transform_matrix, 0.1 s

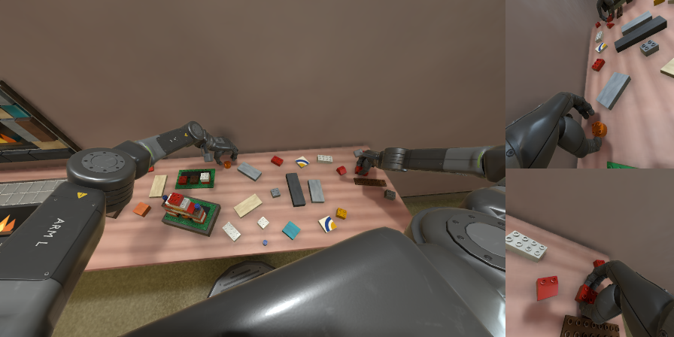R 332 -629 21, 0 0 -100, 78 -63 0, 26, tips 15 25 124, 24 67 125, 6 67 125, -10 43 56, -22 42 51. L 560 -89 49, 4 0 -100, -18 98 0, 43, tips 14 -18 124, 24 -75 125, 7 -76 126, -10 -40 66, -22 -39 60. Base. Head -20 54. Camera 61 -29 664, 55 -20 -81, -34 -94 0
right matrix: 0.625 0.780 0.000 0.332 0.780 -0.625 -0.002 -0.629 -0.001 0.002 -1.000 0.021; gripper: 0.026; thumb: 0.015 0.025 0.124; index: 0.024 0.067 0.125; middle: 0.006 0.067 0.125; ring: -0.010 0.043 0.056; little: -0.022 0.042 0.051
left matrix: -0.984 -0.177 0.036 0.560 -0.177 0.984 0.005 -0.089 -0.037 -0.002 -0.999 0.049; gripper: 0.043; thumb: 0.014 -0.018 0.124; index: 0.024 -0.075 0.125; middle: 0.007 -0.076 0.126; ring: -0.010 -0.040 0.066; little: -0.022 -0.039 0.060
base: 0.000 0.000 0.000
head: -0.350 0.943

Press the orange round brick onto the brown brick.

right matrix: 0.626 0.780 0.001 0.332 0.780 -0.626 -0.001 -0.629 0.000 0.001 -1.000 0.020; gripper: 0.012; thumb: 0.017 0.045 0.118; index: 0.022 0.056 0.122; middle: 0.006 0.057 0.122; little: -0.021 0.042 0.051
left matrix: -0.946 -0.324 0.012 0.561 -0.324 0.946 -0.002 -0.088 -0.011 -0.006 -1.000 0.049; thumb: 0.015 -0.017 0.124; index: 0.024 -0.076 0.125; little: -0.021 -0.039 0.059
